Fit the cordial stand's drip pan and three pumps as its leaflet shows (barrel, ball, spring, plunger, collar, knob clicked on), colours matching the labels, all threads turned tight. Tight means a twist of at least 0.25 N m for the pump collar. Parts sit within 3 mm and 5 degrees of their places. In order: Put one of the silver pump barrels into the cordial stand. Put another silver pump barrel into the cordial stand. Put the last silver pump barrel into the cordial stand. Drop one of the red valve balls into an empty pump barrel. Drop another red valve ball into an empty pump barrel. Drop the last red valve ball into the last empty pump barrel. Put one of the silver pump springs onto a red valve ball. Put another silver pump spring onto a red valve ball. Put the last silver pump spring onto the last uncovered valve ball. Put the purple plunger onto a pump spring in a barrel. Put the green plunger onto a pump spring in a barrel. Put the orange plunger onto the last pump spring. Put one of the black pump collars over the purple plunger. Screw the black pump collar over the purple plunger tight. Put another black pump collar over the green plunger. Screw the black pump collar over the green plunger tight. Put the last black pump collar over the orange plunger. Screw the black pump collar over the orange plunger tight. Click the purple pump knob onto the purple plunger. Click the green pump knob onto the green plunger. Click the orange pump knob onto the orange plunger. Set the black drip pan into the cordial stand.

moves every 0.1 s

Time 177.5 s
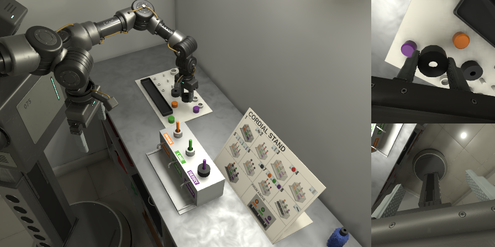C546 R438668402500600500479500402110e383588361 L502774555501600500424501565048e453676581

L505472456500478501500e515486484
L505475457500478501500
L505477457500478500500
L505477457500477500500
L505479457500477500500e517486475
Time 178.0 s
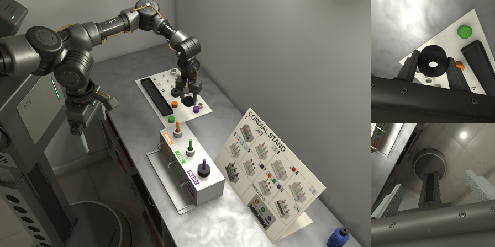C546 R438668402500600500478500402110e383588361 L504762535500600500405500533048e460671572

L505479457500478500500e517481473
L505480456500478500500e517479470
L505480457499478500500e516482469
L505482457499478501500e515485469
L505482458499478500500e514482466
